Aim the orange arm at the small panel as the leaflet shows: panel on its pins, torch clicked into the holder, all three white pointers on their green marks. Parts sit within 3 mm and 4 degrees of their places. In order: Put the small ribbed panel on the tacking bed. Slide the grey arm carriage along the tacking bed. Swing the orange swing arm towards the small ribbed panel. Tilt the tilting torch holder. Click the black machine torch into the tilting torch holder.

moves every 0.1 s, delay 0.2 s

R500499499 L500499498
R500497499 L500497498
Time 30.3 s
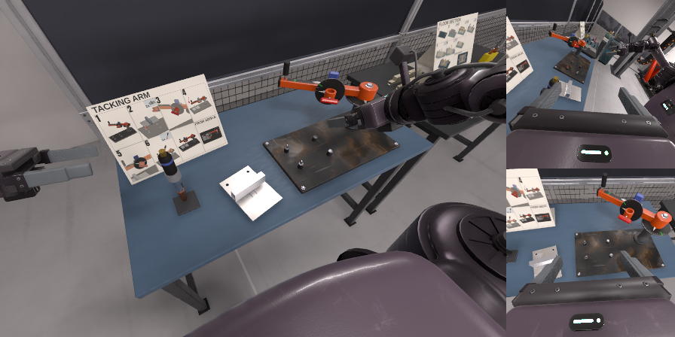C551 R561580359476566571590489541110e621545249 L428571313586524545551458425110e377575207 E471550

R500491498e500492502 L501492499e500492502
R500484498e500483501 L501484499e500484502
R501478499e500479502 L500477498e500480502
R501475499e500480504 L500475498e500479502
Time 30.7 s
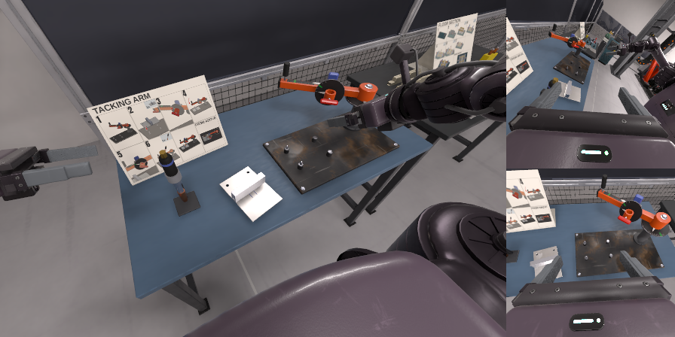C551 R561580358476566571590489541110e621546250 L428571313586524545551457425110e377576207 E471550

R500476498e500480503 L500477498e500479502
R500479498e500479502 L500479499e500480502
R500481499e500480502 L500481499e500481501
R500482499e500482503 L501482499e500482501
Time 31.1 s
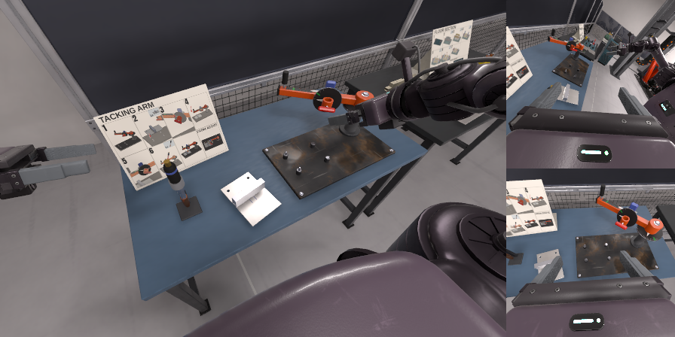C551 R561578358476566571590489541110e621546250 L428569313586524545551457425110e377576208 E471550

R500482499e500482502 L501482498e500482501
R500481498e500482502 L500481498e500482501
R500482498e500483502 L500483498e500483501
R500487498e500484501 L500488498e501485501
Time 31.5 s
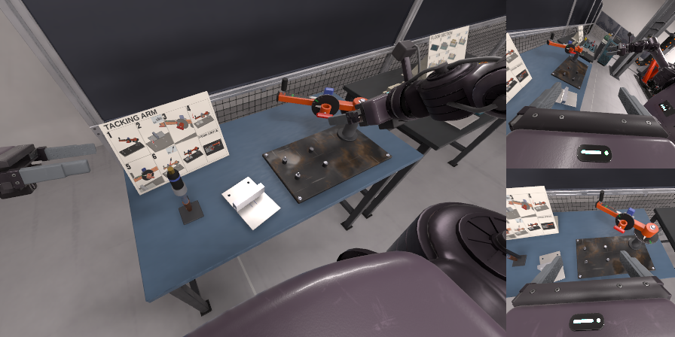C551 R561578359476566571590489541110e621546250 L428569313586524545551457425110e377575208 E471550

Re500489501 Le501490500
hold
hold
hold
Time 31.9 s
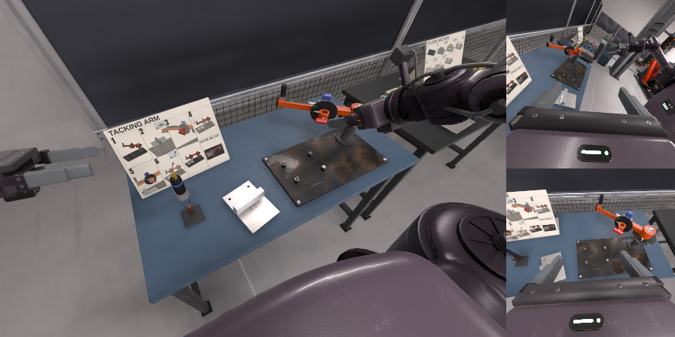C551 R561581358476566571590489541110e621545250 L428571313586524545551457425110e377575207 E471550

hold
hold
B500497500
B500492501
B500487502
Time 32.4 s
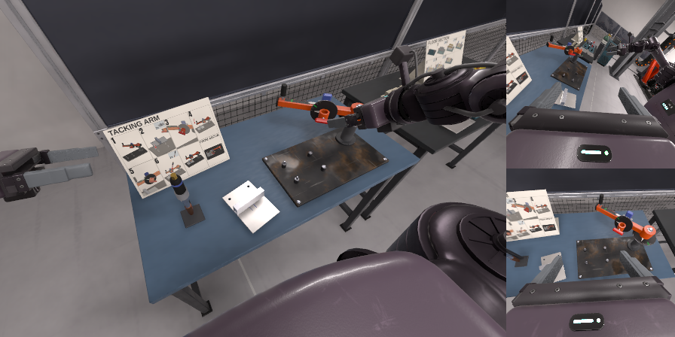C551 R561580358476566571590489541110e621545249 L428571313586524545551457425110e377575207 E471550

B500483503
B500478504
B501473504
R502500500 B501469505
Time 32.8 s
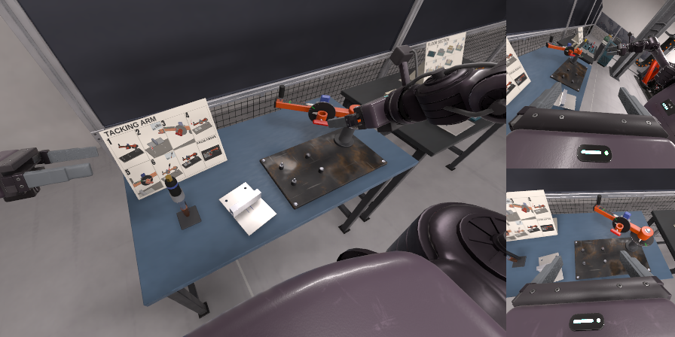C551 R561580358476566571590489541110e621545249 L428571313586524545551457425110e376575207 E471550

B500465506
L502499500 B500461506
B501457506
B501454507
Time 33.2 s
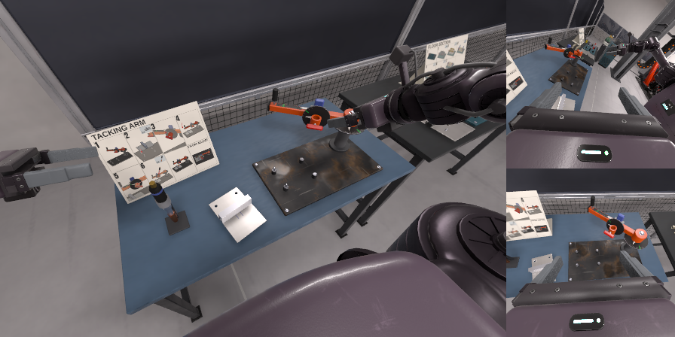C551 R561580359476566571590489541110e620545248 L428571313586524545551457425110e375575207 E471550

B501451508
B501448508
B501445508
B501443509
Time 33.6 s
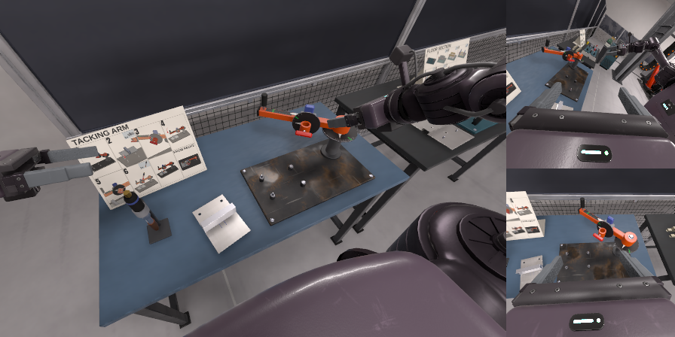C551 R561580359476566571590489541110e619545248 L428571313586524545551457425110e374575206 E471550

B501442510
B501440510
B500438509
B500438509
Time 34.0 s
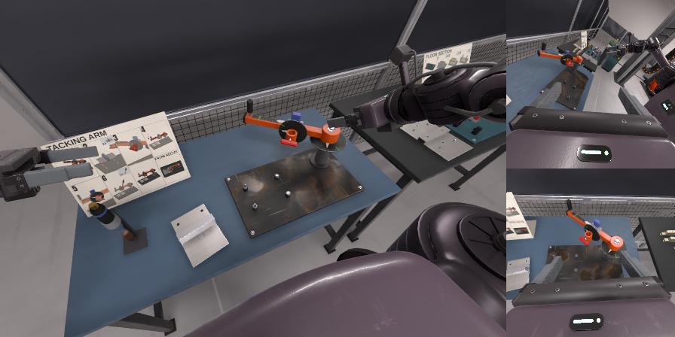C551 R561580359476566571590489541110e618545248 L428571313586524545551457425110e374575206 E471550

B501438510
B502437510
B501438510
B501439510
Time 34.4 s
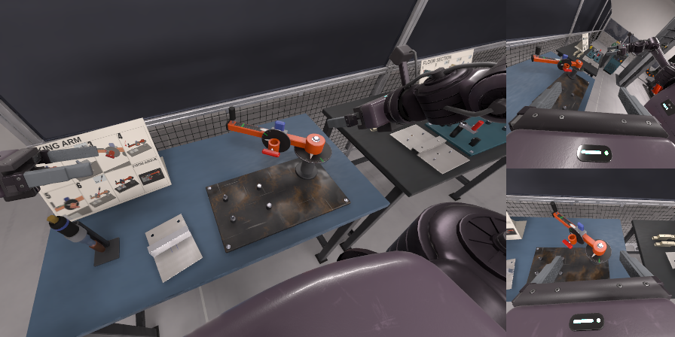C551 R561580359476566571590489541110e618545248 L428571313586524545551458425110e373575206 E471550

B501440509
B501442509
B501444509
B501447509
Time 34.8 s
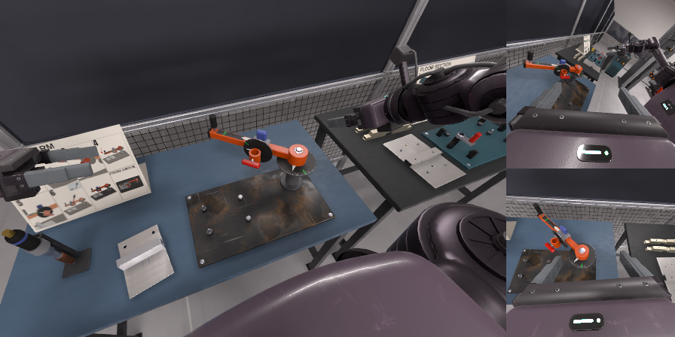C551 R561580359476566571590489541110e618545247 L428571313586524545551457425110e374575206 E471550

B501449508
B501452507
B501455507
B500459507
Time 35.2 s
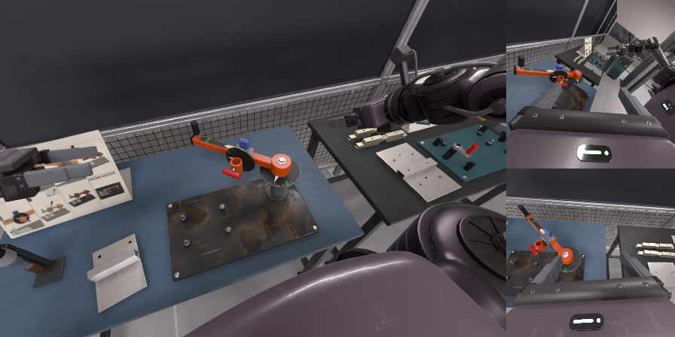C551 R561580359476566571590489541110e618545248 L428571313586524545551457425110e374575206 E471550

B500462506
B500466505
B500471504
B500476504
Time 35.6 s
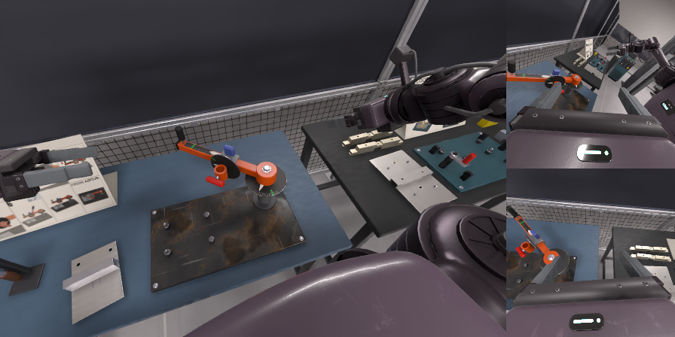C551 R561580358476566571590489541110e619545248 L428571313586524545551457425110e374575206 E471550

B501480503
B501484503
B500489502
B500494501
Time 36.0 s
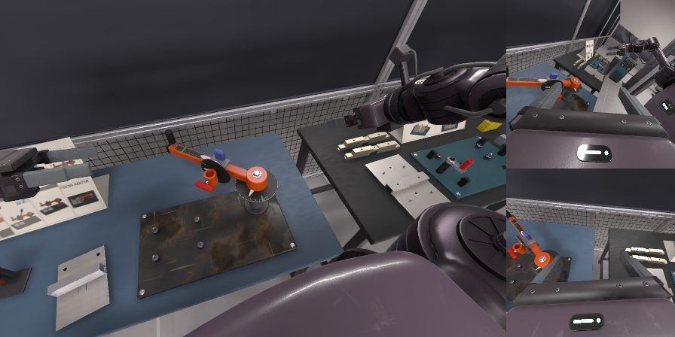C551 R560580358476566571590489541110e620545249 L428571313586524545551457425110e375575206 E471550

hold
hold
hold
hold
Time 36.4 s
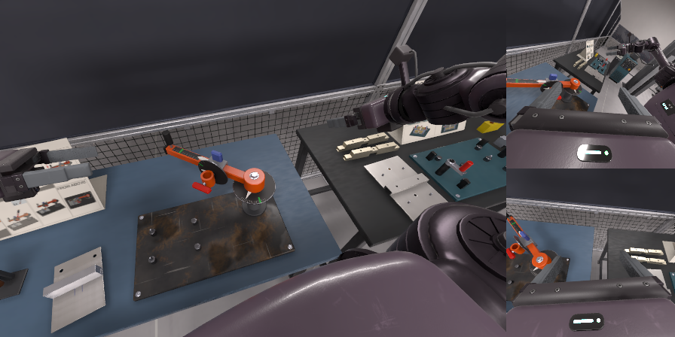C551 R561580358476566571590489541110e621545249 L428571313586524545551457425110e376575207 E471550

hold
hold
hold
hold
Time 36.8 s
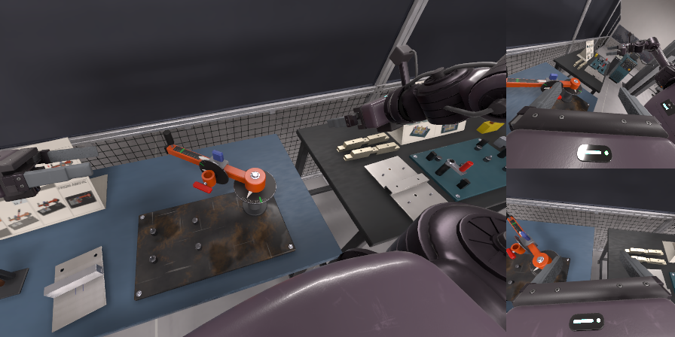C551 R561580359476566571590489541110e621545250 L428571313586524545551457425110e377575207 E471550

hold
E501500
E516500
E543500
E570501
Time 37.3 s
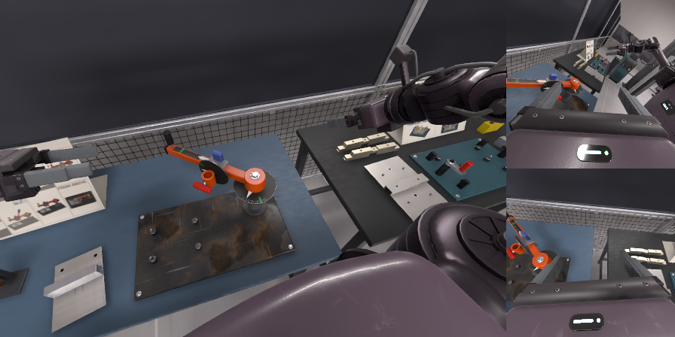C551 R561580358476566571590489541110e621545249 L428571313586524545551457425110e377575207 E471550

E583501
E574501
E547500
hold
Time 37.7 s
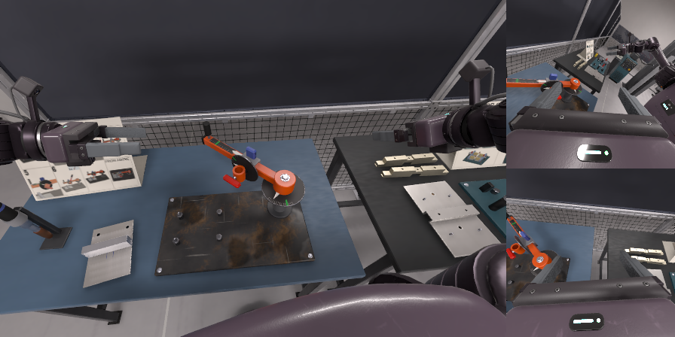C551 R591580340494566575598489518110e622545219 L451571328594524523531457415110e375575238 E485550

hold
hold
hold
hold
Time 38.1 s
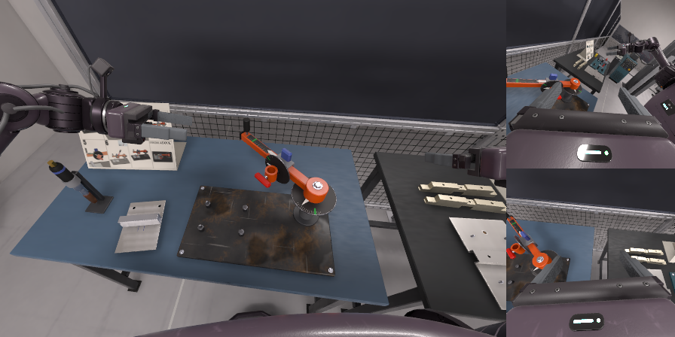C551 R607580324506566575599489502110e619545200 L467571335597524507517457411110e378575258 E495550

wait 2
L500501499
L500504501
L500509503
L500514506500501499500e502499505
L500520508e502498506
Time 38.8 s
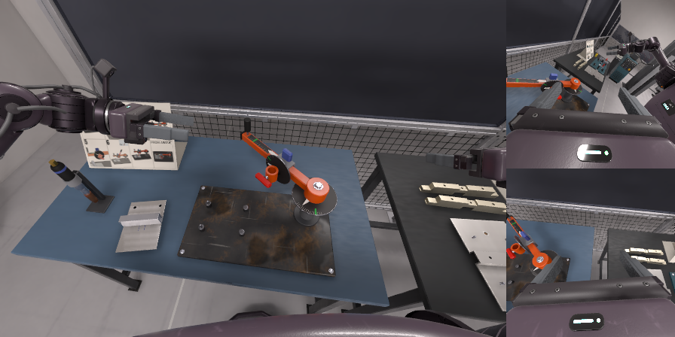C551 R607580323506566575599489502110e619545199 L468572335597524507517457411110e378575259 E495550

L500525509e502499506
L499532509500501501500e503498507
L497537510e503497508
L495542510501500502500e504499508
